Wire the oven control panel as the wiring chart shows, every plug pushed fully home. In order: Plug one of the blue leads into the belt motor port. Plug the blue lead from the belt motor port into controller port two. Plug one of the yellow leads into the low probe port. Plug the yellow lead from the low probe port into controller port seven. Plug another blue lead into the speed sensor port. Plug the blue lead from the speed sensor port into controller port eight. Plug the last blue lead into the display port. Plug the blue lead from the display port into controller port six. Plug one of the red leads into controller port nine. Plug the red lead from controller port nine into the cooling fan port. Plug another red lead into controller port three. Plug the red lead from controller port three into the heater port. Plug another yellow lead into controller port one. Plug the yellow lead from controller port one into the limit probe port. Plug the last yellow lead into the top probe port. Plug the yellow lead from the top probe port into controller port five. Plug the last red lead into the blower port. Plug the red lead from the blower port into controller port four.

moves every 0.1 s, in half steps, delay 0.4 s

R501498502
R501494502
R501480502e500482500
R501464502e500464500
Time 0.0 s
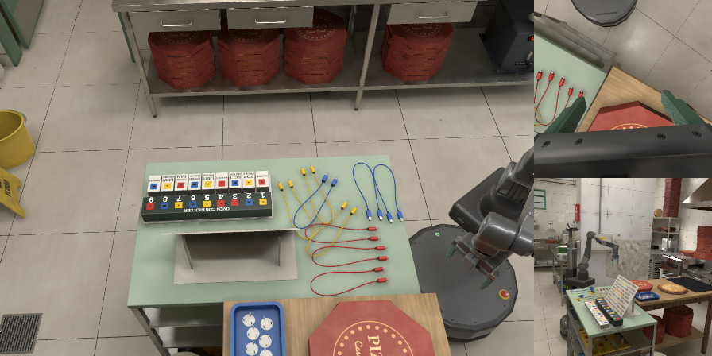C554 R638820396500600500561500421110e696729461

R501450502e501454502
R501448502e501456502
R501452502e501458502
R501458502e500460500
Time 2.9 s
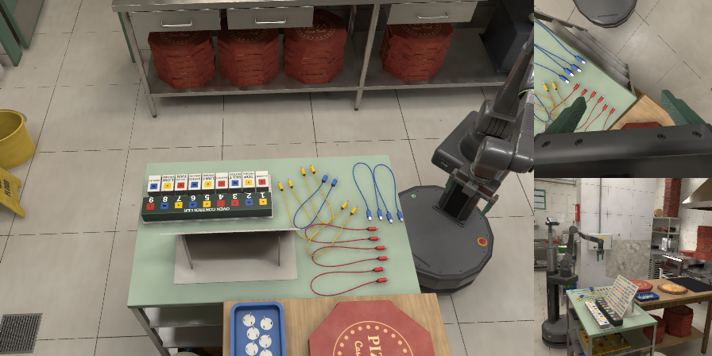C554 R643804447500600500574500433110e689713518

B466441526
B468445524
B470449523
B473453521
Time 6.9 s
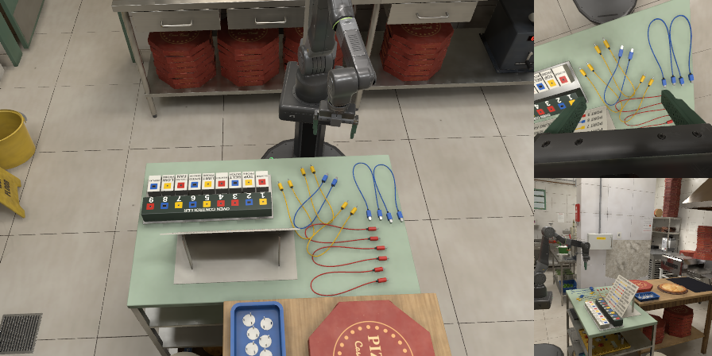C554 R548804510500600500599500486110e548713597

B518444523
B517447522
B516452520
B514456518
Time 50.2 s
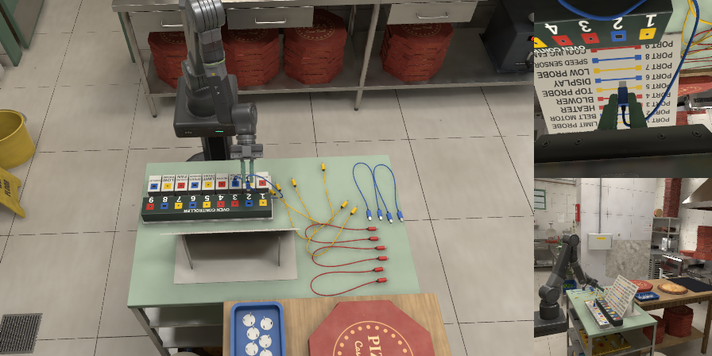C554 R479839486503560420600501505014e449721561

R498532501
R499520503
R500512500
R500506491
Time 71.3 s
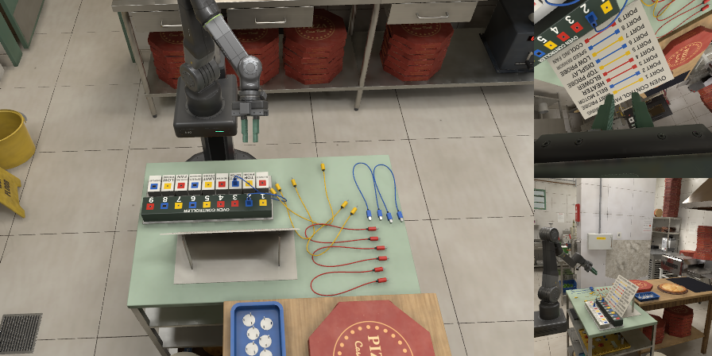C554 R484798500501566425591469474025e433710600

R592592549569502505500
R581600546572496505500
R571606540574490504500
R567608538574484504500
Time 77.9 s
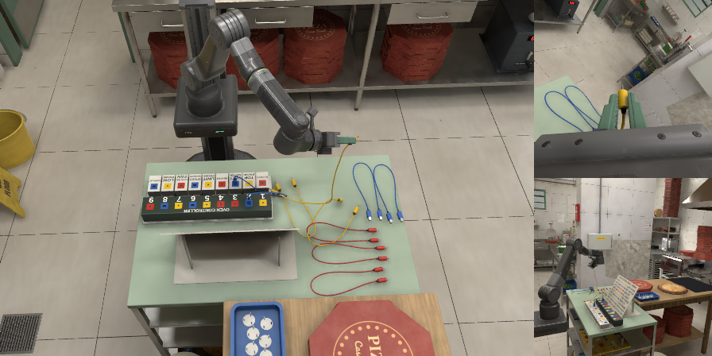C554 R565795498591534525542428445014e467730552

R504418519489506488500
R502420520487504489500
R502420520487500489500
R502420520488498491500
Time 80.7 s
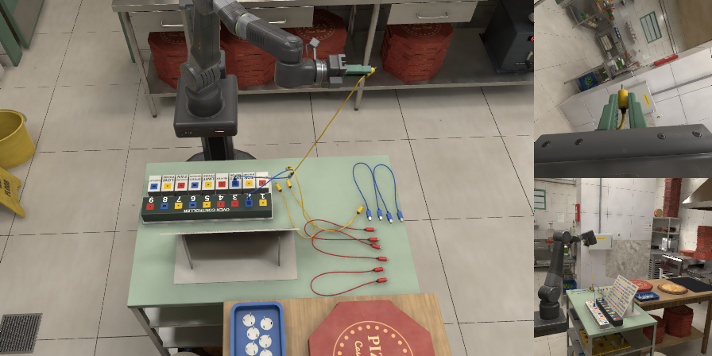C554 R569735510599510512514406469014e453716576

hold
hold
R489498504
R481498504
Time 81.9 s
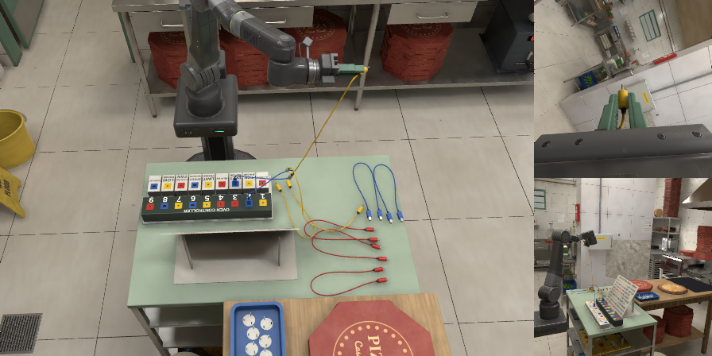C554 R563735510599510510513406469014e449715579

R446482498500510500500
R443482500499510498500
R440480499497512499500
R441476497500512500500
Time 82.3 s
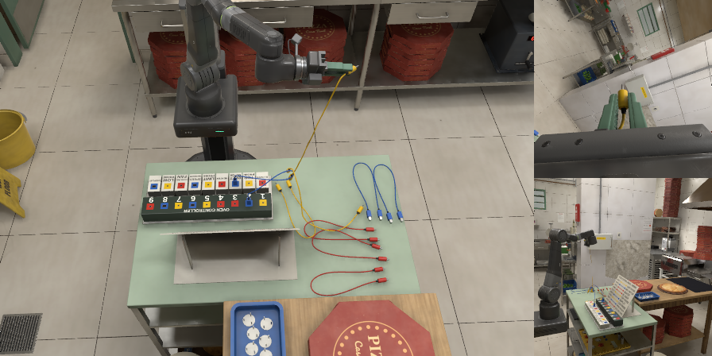C554 R555733510599510505512406468014e444713584

R441474497504512500500
R441474497507514501500
R441472497512516500500
R443470498512516498500
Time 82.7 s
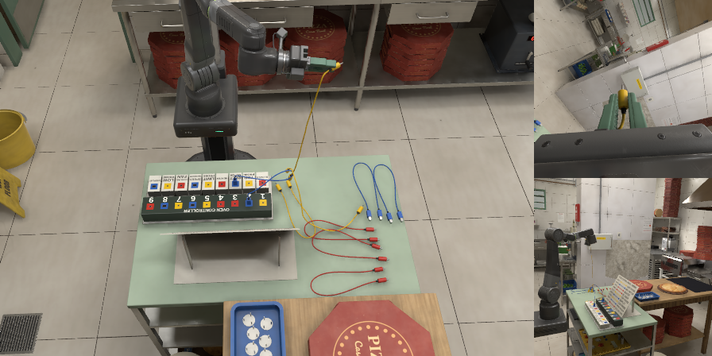C554 R542729509599510497508406468014e437711591

R448468497511514496500
R451468495510514494500
R456468495507514492500
R459468496504512491500
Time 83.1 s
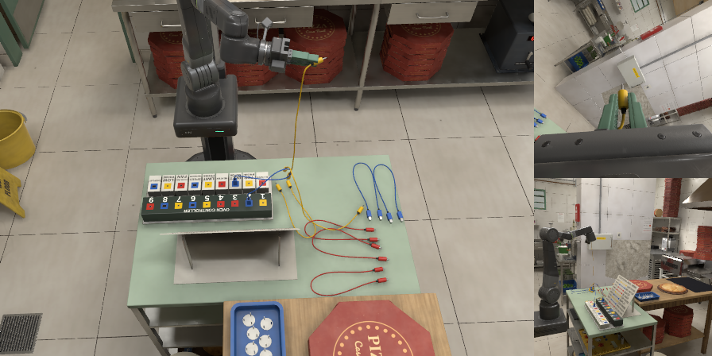C554 R530723509599510487504408461014e431710600

R461470497504510491500
R464472497501510490500
R469476499500508491500
R474480499498506492500
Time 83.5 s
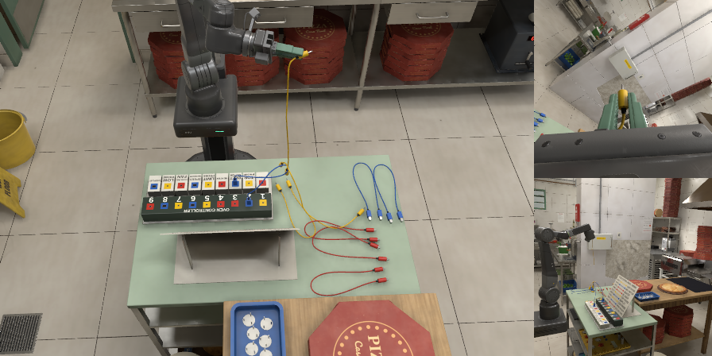C554 R520717508597506478495411455014e427710608

R478484498497504495500
R483488498497504495500
R487490501
R488492500
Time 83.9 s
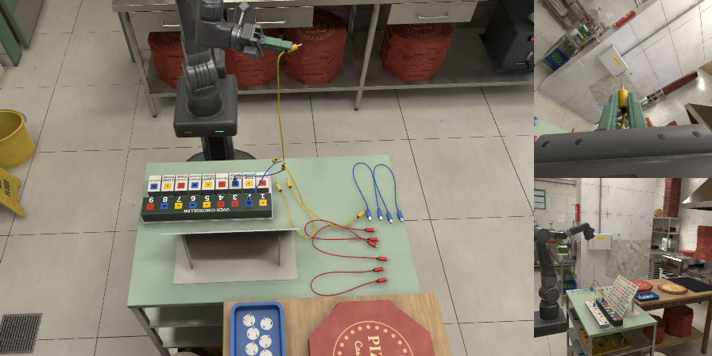C554 R513711507596500472487412455014e426711613

R491494500
R493498499
R496500500
hold
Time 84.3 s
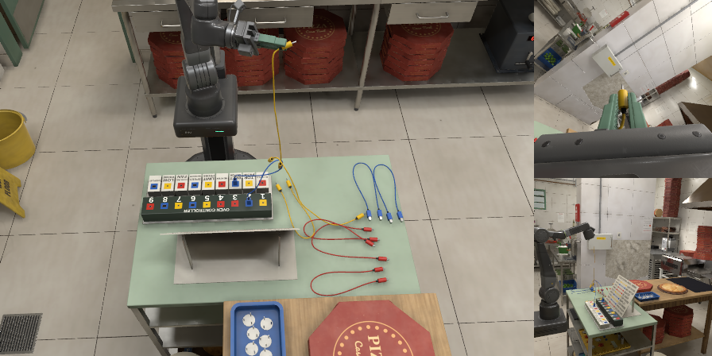C554 R509709507595497469483412456014e425711615

hold
hold
hold
R500500500
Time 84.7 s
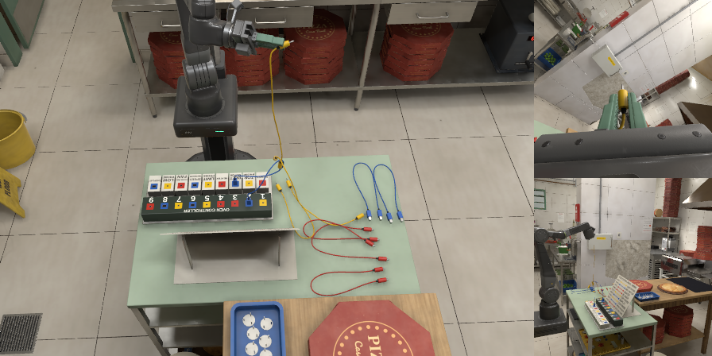C554 R508708507595497469483412456014e425711616

R502500499
hold
hold
hold
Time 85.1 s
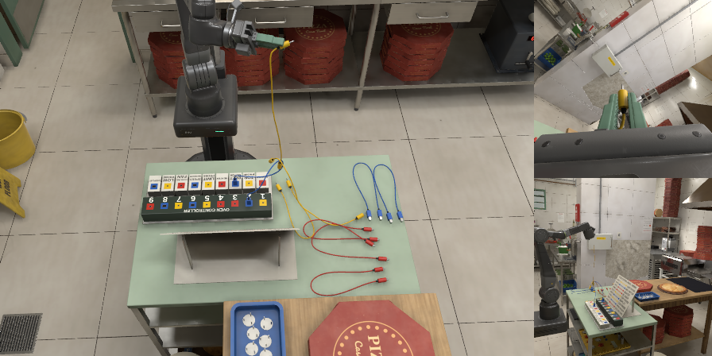C554 R508708507595497469483412456014e425711616

hold
hold
hold
hold
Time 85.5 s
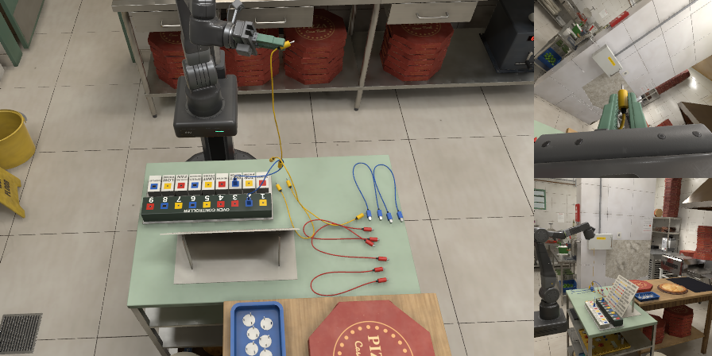C554 R508708507595497470483412456014e425711615

hold
hold
hold
hold
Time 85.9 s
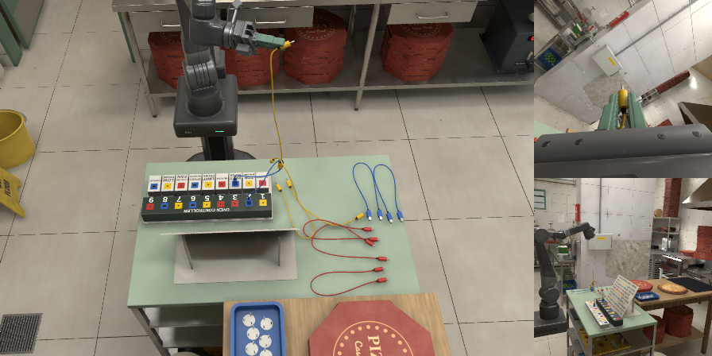C554 R508708507595497469483412456014e425711615

R501500497
R505500493
R507498492
R508498491
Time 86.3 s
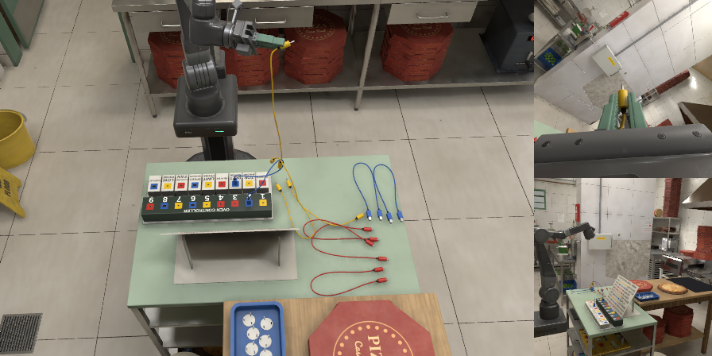C554 R508708507595497469483412456014e425711615

R510498490
R511498487
R513496486498498501500
R516496484500496500500
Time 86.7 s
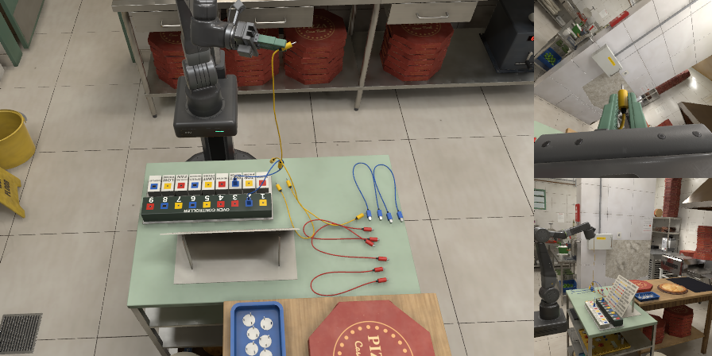C554 R510708506595497470483412456014e426711614

R519496480501494497500
R520496479503492494500
R521494481505490493500
R523494480507490492500
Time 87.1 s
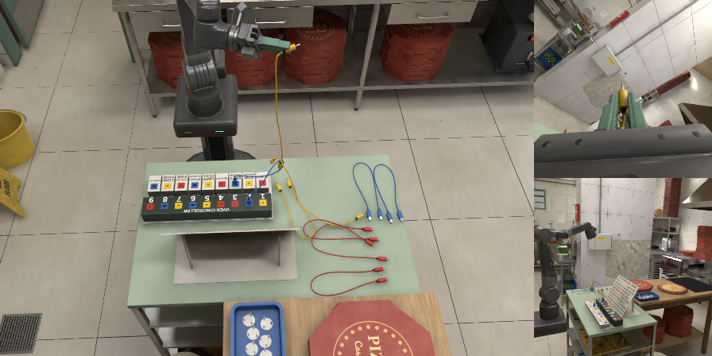C554 R512708503596497471484411457014e427710611

R527492478507490492500
R529492479504488491500
R531492478502488492500
R531492478502490495500
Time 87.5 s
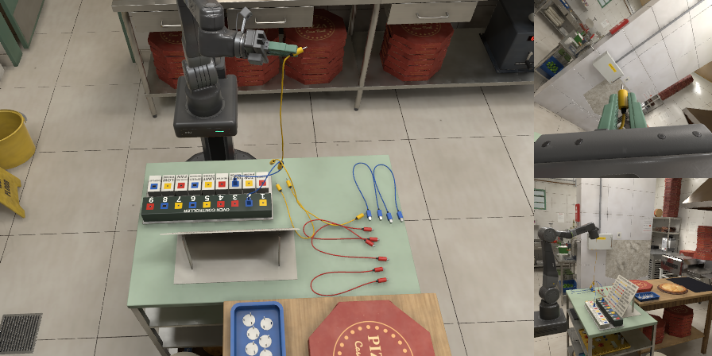C554 R517707498597494476483413453014e430710603

R532492480500492496500
R533492481498494497500
R535492480496496500500
R536492482494498501500
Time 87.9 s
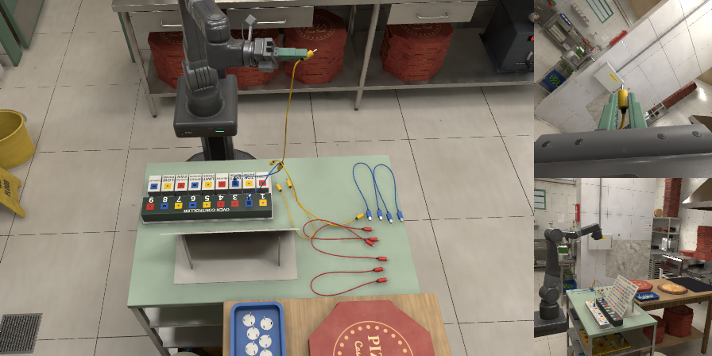C554 R524706493598489484482416449014e433711593

R536494482492500502500
R534494483490502503500
R533492486490504506500
R532494487490506506500
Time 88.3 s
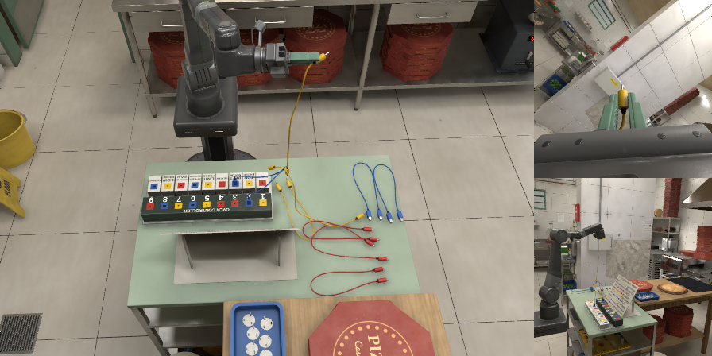C554 R531704488599488489484415450014e437712584

R530492488489504504500
R529494490490502503500
R525494491494500501500
R520492495
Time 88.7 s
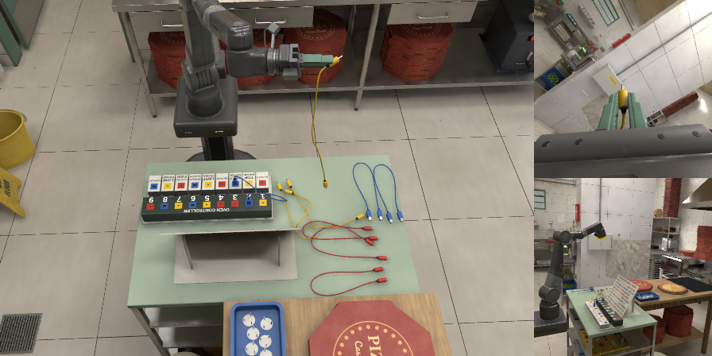C554 R539703484599491488486411456014e441714578

R517494497499498498500
R516494500498498497500
R513494499
R511494499497498499500
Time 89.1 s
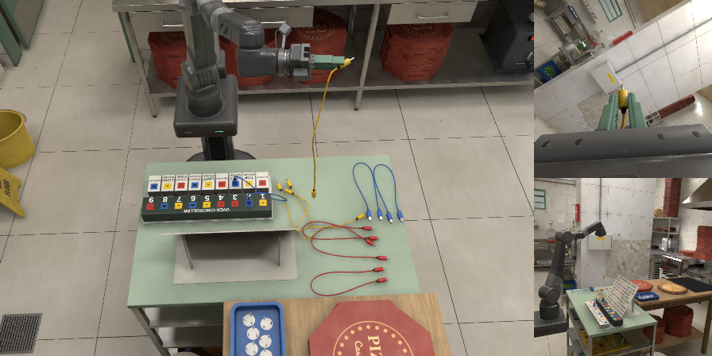C554 R546702481599492487488409461014e445715574

R507496501
R505496502
R504496502
R504498502
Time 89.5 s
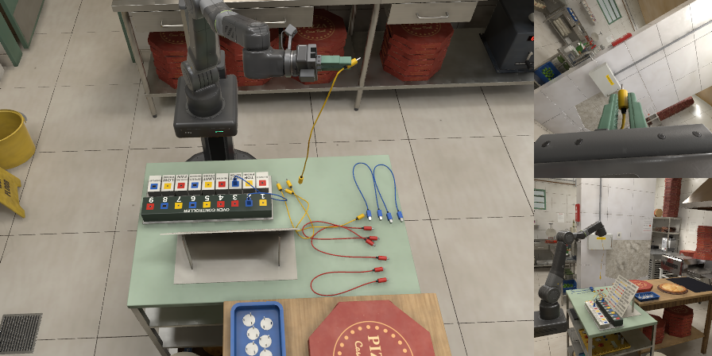C554 R549701480599490488487408462014e447716571

hold
hold
hold
hold
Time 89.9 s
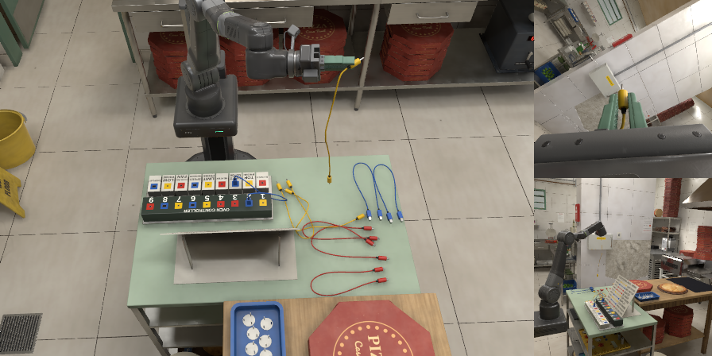C554 R551701480599490489487408463014e449717570

hold
R495496503
R493496504
hold
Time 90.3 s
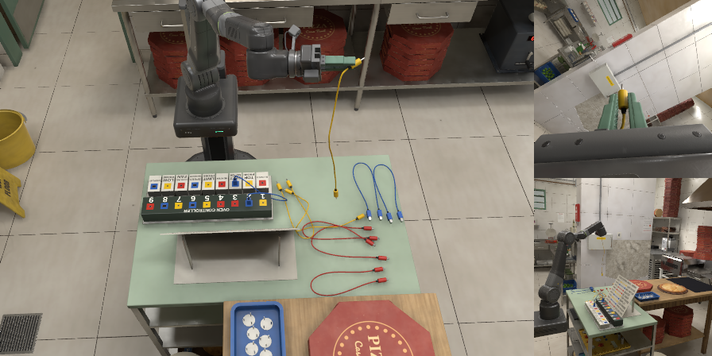C554 R551701480599490489487408463014e449717570

hold
hold
hold
hold
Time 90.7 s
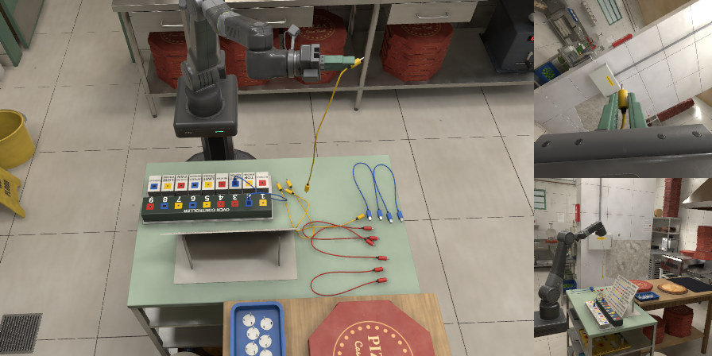C554 R551701480599490489487408463014e449717570

hold
hold
hold
hold
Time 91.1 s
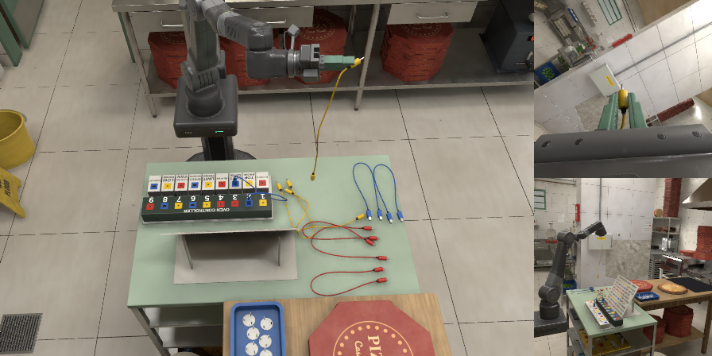C554 R551701480599490489487408463014e449717570

hold
hold
hold
hold
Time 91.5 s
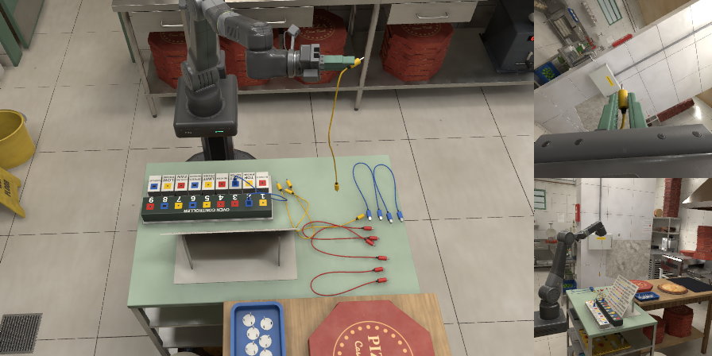C554 R551701480599490489487408463014e449717570

hold
hold
hold
hold
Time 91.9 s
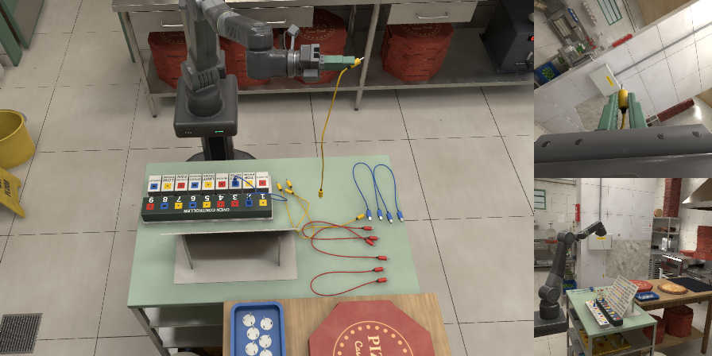C554 R551701480599490489487408463014e449717570

R486498520
R472498536500498500500
R465492543502498499500
R465494540504494500500
